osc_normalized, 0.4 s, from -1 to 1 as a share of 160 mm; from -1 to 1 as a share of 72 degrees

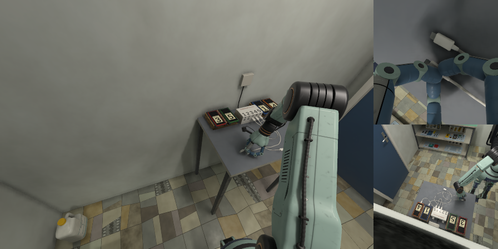R 393 -301 19, -5 32 -95, 14 -94 -33, 2, tips 0 0 130, 13 5 132, -13 4 133. Base. Camera 50 184 713, 68 -23 -70, -32 -95 0

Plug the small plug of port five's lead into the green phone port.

[0.001, 0.000, 0.026, 0.000, 0.000, 0.000, 1.00, 0.000, 0.000, 0.000, 0.000, 0.000, 0.000, 0.000, 0.000, 0.000, 0.000, 0.000, 0.000]
